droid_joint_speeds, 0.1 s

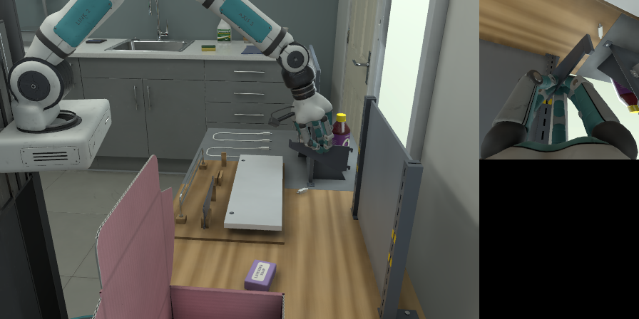R joints 0 36 92 0 30 -42, 736 0 198, 37 0 -93, 69 67 27, 2, tips 0 -13 145, 8 -3 147, 6 7 148, -3 4 149, -10 -6 146. Torso joints 724. Base. Camera 406 -1040 628, 10 91 -40, 99 -11 0

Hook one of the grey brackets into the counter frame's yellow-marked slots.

[0.01, -0.01, 0.03, 0.05, -0.03, -0.13, 0.86, 0.000, 0.000, 0.000, 0.000, 0.000, 0.000, 0.000, 0.000, 0.000, 0.000, 0.000, 0.000, -0.011, 0.012, 0.001, 0.000, 0.000, 0.000, 0.00]
